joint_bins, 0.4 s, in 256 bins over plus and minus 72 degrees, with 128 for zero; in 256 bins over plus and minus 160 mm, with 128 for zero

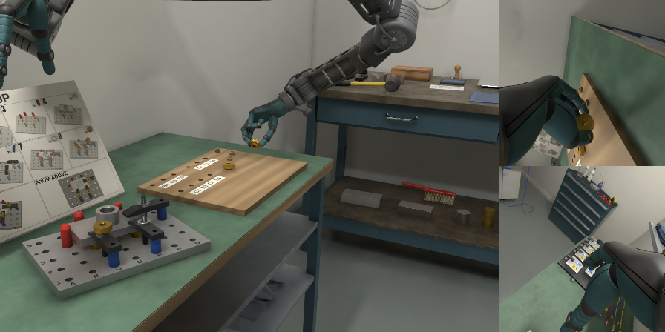R joints 47 7 -38 89 12 -93 37, 634 -47 370, 0 0 -100, 100 0 0, 96, tips 15 -12 123, 21 106 124, 4 106 125, -13 107 122. L joints -36 44 -96 91 -113 -53 43, -193 89 58, 69 -15 -71, 23 97 2, 24, tips 15 -26 124, 24 -65 125, 7 -65 125, -10 -40 60. Torso joints 554. Base. Camera 1220 391 471, -92 -21 -32, -22 97 1

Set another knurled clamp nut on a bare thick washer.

128 128 128 128 128 128 128 255 128 128 128 128 128 128 128 128 128 128 128 128 133 140 143 165 178 156 91 26 128 128 128 128 128 128 128 128 128 128 127 127 127 128 128 128
